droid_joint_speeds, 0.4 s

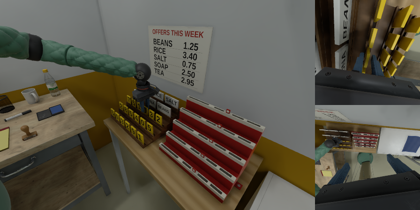R joints 136 49 -108 108 -57 98 -123, 654 -229 678, 0 0 -100, 0 -100 0, 110. L joints 69 41 -93 104 70 -77 -42, 718 148 47, 0 0 -100, -95 30 0, 22. Torso joints 890. Camera 199 -256 474, 72 45 -53, 51 -86 -3

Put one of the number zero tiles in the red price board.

[0.00, 0.00, 0.00, 0.00, 0.00, 0.00, 0.00, 0.00, 0.00, 0.00, 0.00, 0.00, 0.00, 0.00, 0.00, 1.00, 0.000]
